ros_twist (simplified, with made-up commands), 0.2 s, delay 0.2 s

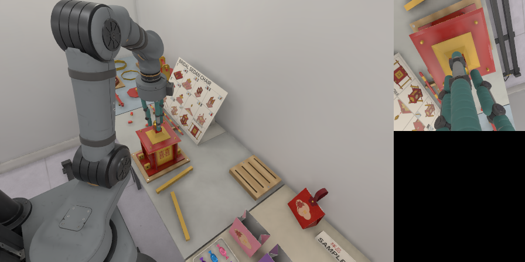R 404 295 974, 0 0 -100, -94 -33 0, 36. Base. Camera 165 -252 1505, 45 56 -70, 80 -59 5

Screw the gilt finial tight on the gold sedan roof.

twist: {linear: {x: 0.002, y: -0.003, z: -0.001}, angular: {x: -0.01, y: 0.01, z: 0.08}}
gripper: {position: 0.036}
cmd_vel: {linear: {x: 0.000, y: 0.000}, angular: {z: 0.00}}
